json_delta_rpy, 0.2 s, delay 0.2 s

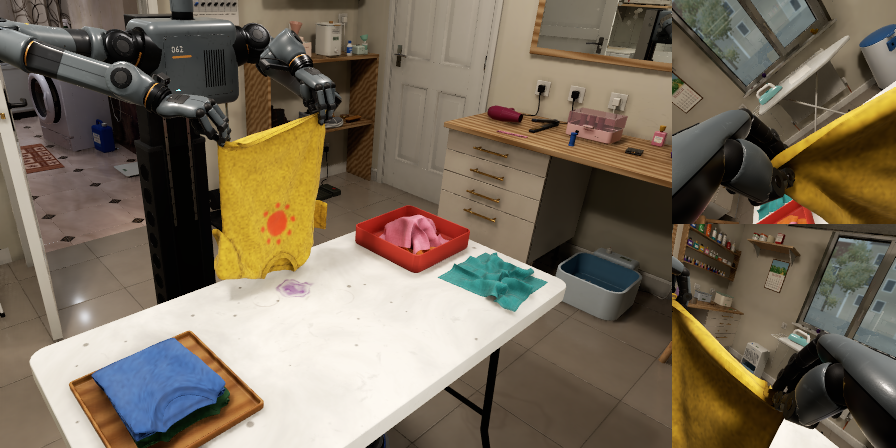R 556 -204 414, 25 46 -85, 85 31 42, 0, tips 18 44 121, 24 58 124, 6 52 123, -14 43 56. L 558 88 417, 25 0 -97, -97 0 -25, 0, tips 18 -44 121, 25 -59 125, 6 -54 123, -14 -43 56. Base. Camera 1512 -775 735, -64 63 -43, 69 73 4

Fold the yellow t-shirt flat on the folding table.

{"right": {"position": {"x": 18.1, "y": 0.6, "z": -21.4}, "rotation": {"roll": -2.2, "pitch": 1.1, "yaw": 0.1}}, "left": {"position": {"x": 18.8, "y": -0.3, "z": -20.8}, "rotation": {"roll": 0.0, "pitch": 2.0, "yaw": 0.0}}}
